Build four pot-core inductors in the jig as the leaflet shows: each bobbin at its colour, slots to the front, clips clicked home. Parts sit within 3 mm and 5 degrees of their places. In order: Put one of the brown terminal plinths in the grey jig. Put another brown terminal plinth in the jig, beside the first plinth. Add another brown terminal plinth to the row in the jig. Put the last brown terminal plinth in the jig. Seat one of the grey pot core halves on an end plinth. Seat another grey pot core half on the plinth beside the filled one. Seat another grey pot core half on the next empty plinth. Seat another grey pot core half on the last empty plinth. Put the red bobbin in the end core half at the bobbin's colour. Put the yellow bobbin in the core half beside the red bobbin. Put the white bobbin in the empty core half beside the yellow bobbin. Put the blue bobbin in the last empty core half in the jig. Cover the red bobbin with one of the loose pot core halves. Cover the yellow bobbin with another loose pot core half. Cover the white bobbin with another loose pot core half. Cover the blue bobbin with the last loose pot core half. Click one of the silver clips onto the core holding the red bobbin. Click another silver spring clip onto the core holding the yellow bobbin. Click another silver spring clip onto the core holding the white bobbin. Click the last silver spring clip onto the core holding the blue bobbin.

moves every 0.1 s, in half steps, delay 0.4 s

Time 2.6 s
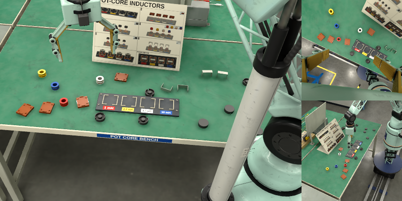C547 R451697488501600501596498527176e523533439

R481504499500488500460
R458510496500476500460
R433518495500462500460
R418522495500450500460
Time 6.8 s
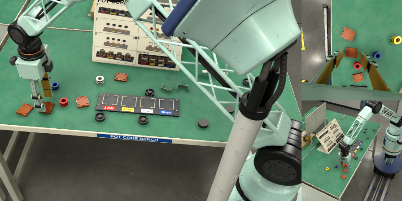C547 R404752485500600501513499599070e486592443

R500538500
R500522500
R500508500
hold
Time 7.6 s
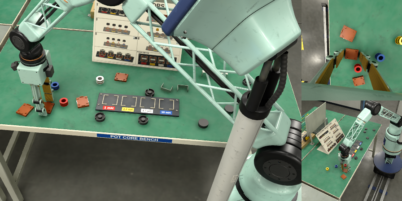C547 R404758485500600501513500599070e483596444

hold
hold
hold
hold
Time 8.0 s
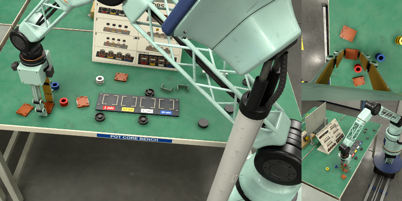C547 R404758485500600501513499599069e484596444

hold
R504486500500508500500
R510470502500516500500
R532454506500530500500
R556452511498544499500
R576456515498552499500
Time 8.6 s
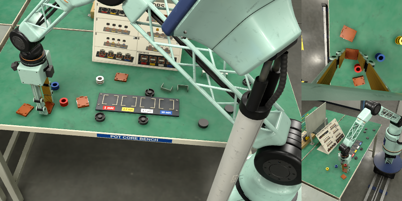C547 R404758485500600501513500599055e484596444

R587468515499556497500
R590480516497556497500
R592484517497556497500
R594490518498556495500
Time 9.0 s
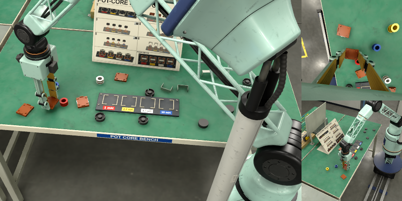C547 R411750487499600501535499594055e490588444

R594496518500556496500
R594500518500556496500
R594502518499556497500
R592508517500556496500
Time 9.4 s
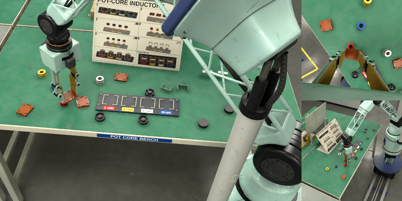C547 R430745490498600500571501571055e503577445

R588512516500552496500
R576518515500546496500
R562524512499540497500
R538530507499528497500
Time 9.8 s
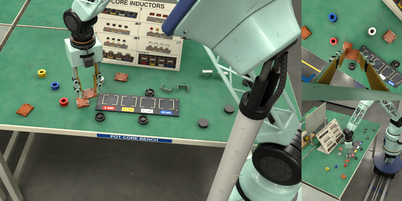C547 R451744494498600500594501535055e513570448

R518528503499516497500
R504520500
R500510500501502498500
R500502500
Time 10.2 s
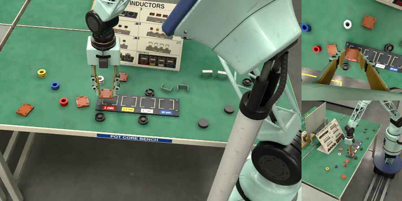C547 R467748497499600500600501500055e520567453

hold
hold
R500500500
hold
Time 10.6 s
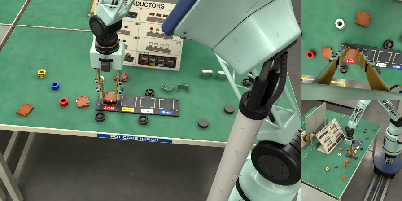C547 R469752497500600499600500492055e519570455

hold
R498510499
R498518499
R500520500
R500514500
